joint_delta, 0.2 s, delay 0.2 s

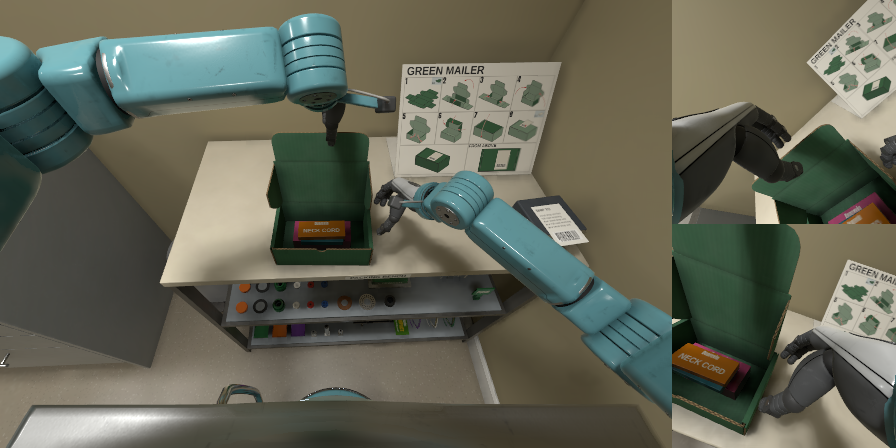R joints 33 31 -44 106 27 -64 62, 501 -100 122, 0 42 -91, 100 -6 -3, 69, tips 15 5 124, 21 89 125, 4 89 125. L joints 95 15 -90 94 45 -82 82, 562 7 303, 16 0 -99, -99 1 -16, 35, tips 15 -21 125, 21 -72 126, 4 -72 125. Torso joints 376. Base. Head 0 54. Camera 119 0 622, 58 0 -81, 0 -100 0

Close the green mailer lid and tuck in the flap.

R500494501498492500506501t500500500i500500500m500500500 L497488498472492515493500i500500500m500500500 B500500500
